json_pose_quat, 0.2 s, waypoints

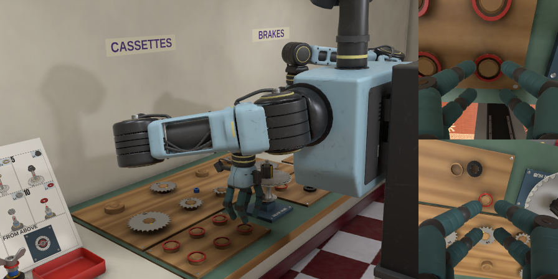R 340 -240 210, 0 0 -100, -18 98 0, 12, tips 18 -14 131, 19 14 131, -19 14 131, -19 -14 131. L 306 61 52, 0 0 -100, 3 -100 0, 26, tips 19 21 131, 19 -21 131, -19 -21 131, -19 21 131. Base. Camera -318 859 530, 65 -71 -27, -74 -67 -4
{"right": {"position": [0.340, -0.240, 0.210], "rotation": [0.001, 0.093, -0.996, 0.002], "gripper": 0.012, "thumb": [0.018, -0.014, 0.131], "index": [0.019, 0.014, 0.131], "middle": [-0.019, 0.014, 0.131], "ring": [-0.019, -0.014, 0.131]}, "left": {"position": [0.306, 0.061, 0.052], "rotation": [0.002, -1.000, -0.014, 0.001], "gripper": 0.026, "thumb": [0.019, 0.021, 0.131], "index": [0.019, -0.021, 0.131], "middle": [-0.019, -0.021, 0.131], "ring": [-0.019, 0.021, 0.131]}, "base": [0.000, 0.000, 0.000]}

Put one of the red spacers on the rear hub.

{"right": {"position": [0.340, -0.239, 0.210], "rotation": [0.003, 0.093, -0.996, 0.000], "index": [0.019, 0.013, 0.131]}, "left": {"position": [0.306, 0.063, 0.036], "middle": [-0.019, -0.022, 0.131]}}
